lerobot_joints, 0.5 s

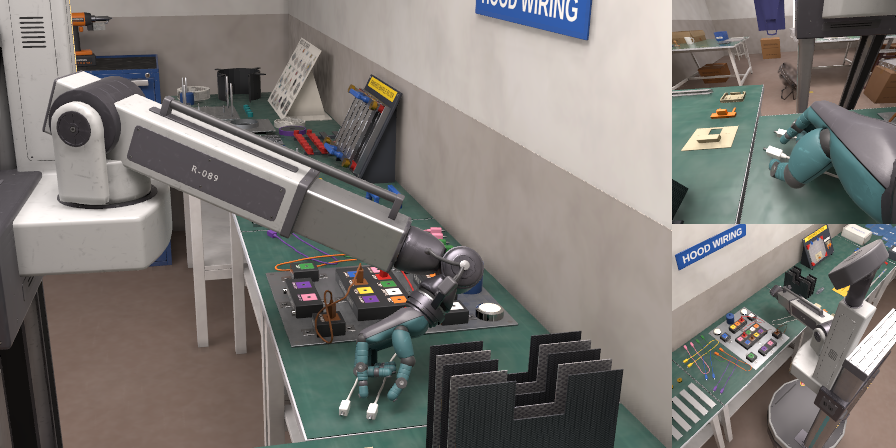R joints 20 69 145 -35 -109 -168, 451 -297 33, -19 -61 -77, -95 30 0, 12, tips 15 26 122, 15 69 123, 6 37 87, -8 31 78, -18 32 70. Torso joints 698. Base. Camera 225 -1384 678, 14 93 -33, 99 -15 0
{"j1.pos": 19.6, "j2.pos": 69.2, "j3.pos": 144.7, "j4.pos": -34.5, "j5.pos": -109.0, "j6.pos": -167.7, "grip.pos": 13, "thumb_x.pos": 14.7, "thumb_y.pos": 25.6, "thumb_z.pos": 121.9, "index_x.pos": 14.9, "index_y.pos": 68.6, "index_z.pos": 122.8, "middle_x.pos": 6.0, "middle_y.pos": 36.8, "middle_z.pos": 87.1, "ring_x.pos": -8.3, "ring_y.pos": 31.1, "ring_z.pos": 78.1, "little_x.pos": -17.9, "little_y.pos": 31.9, "little_z.pos": 70.0, "t1.pos": 698.2, "forward.pos": 0.0, "left.pos": 0.0, "turn_left.pos": 0.0}

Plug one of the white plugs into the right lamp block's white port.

{"j1.pos": 20.6, "j2.pos": 67.2, "j3.pos": 146.1, "j4.pos": -34.6, "j5.pos": -107.0, "j6.pos": -167.0, "grip.pos": 13, "thumb_x.pos": 14.6, "thumb_y.pos": 25.8, "thumb_z.pos": 121.9, "index_x.pos": 14.7, "index_y.pos": 69.0, "index_z.pos": 122.8, "middle_x.pos": 6.1, "middle_y.pos": 36.8, "middle_z.pos": 87.4, "ring_x.pos": -8.4, "ring_y.pos": 31.4, "ring_z.pos": 77.1, "little_x.pos": -17.7, "little_y.pos": 32.0, "little_z.pos": 70.3, "t1.pos": 698.2, "forward.pos": 0.1, "left.pos": 0.1, "turn_left.pos": 0.0}
